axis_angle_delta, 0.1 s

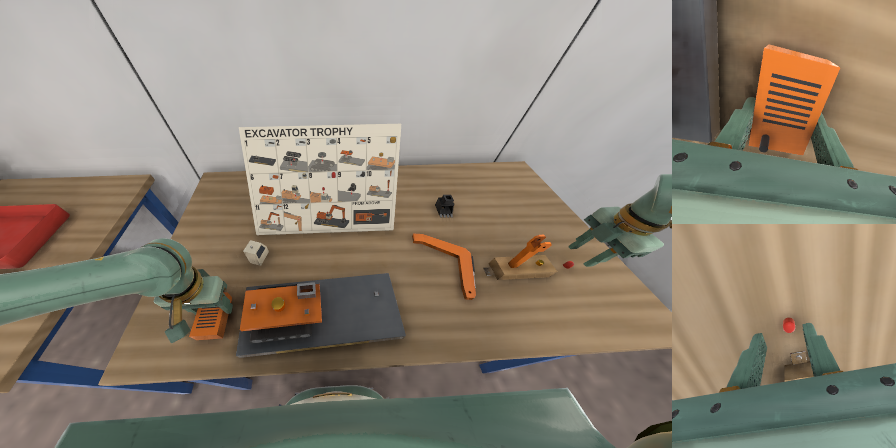R 408 -661 56, 0 0 -100, -100 -3 0, 42. L 330 273 22, 1 0 -100, -2 100 0, 58. Base. Camera 140 -4 555, 63 -3 -78, -5 -100 0

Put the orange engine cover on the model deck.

right position: 0.0 0.0 0.0
left position: 0.0 0.0 1.4; rotation: 0.97 0.08 0.25 0.2; gripper: 4.8
base: 0.0 0.0 0.0
